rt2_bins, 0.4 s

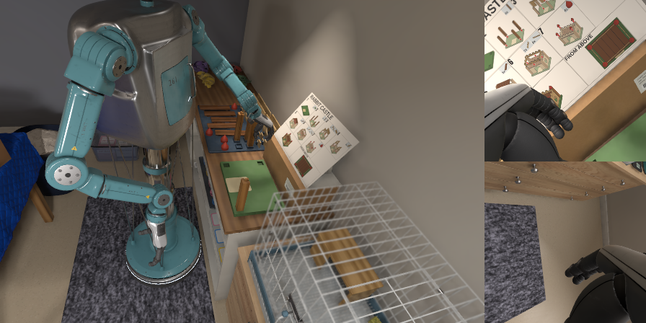R 156 -360 883, -53 -18 -83, 74 -57 -35, 96, tips 15 -12 123, 21 106 124, 4 106 125. L 427 248 1063, 1 -1 -100, -86 -52 0, 44, tips 15 -17 125, 21 -76 125, 4 -76 125. Base. Camera 493 -785 1774, -10 75 -65, 95 26 15

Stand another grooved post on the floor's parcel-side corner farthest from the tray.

0 128 128 128 128 128 128 0 128 128 128 128 128 128 128 128 128 117 182 126 128 128 211 138 128 128 128 128 128 128 128 128 128 128 128 128
